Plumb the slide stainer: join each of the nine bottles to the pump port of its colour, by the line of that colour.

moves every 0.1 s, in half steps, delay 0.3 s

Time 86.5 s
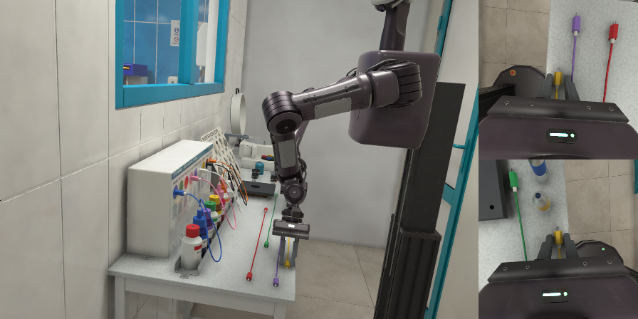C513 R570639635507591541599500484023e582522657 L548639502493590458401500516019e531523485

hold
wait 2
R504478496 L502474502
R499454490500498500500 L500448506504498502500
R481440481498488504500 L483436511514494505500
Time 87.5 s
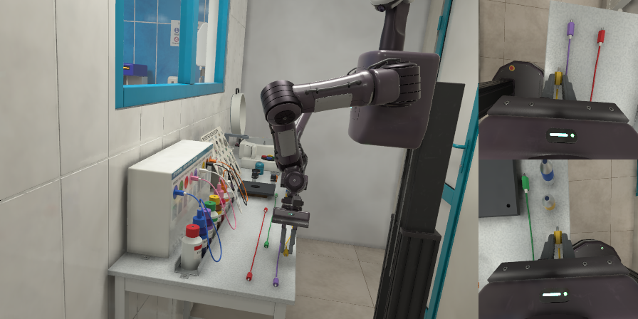C513 R566628632501592540600502492014e584517659 L544626505491594467401495511014e529513476

R446446473494470508500e502468508 L457446526531484512500e519476419
R449444477494470508500e509468514 L460444528529484510500e526486422
R449442479494468508500 L462444530531484510500e528480432
R449440481492468508500 L464444532531484512500
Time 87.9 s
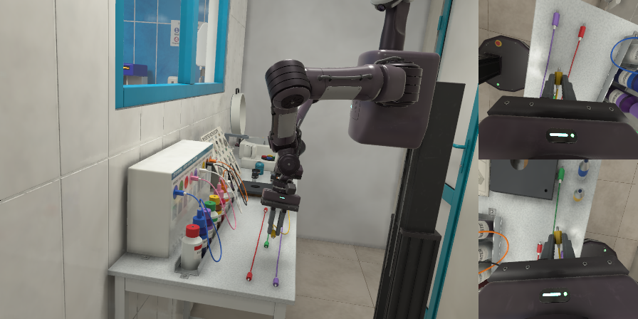C513 R555617626489593536599508512014e582512660 L535616509487598485401486498014e530504464

R451438483493470510500 L464444534531484512500
R451438483495470510500 L464444536531484512500
R449440481494470508500 L464446536529484512500
R447442479494468508500 L462448538529484510500
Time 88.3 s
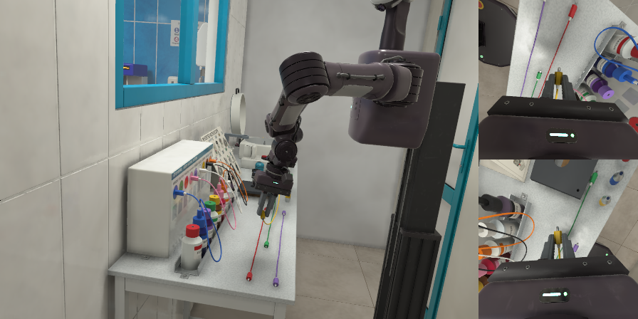C513 R543604621475593527593515535014e586505663 L526603516479598505404480482014e536500448

R445446475492468508500 L460450542531484510500
R442452471492470508500 L460456544531484512500e511500481
R440458465495470510500 L461462548531484512500e506502492
R442466459495468510500e484488495 L459466552531486512500
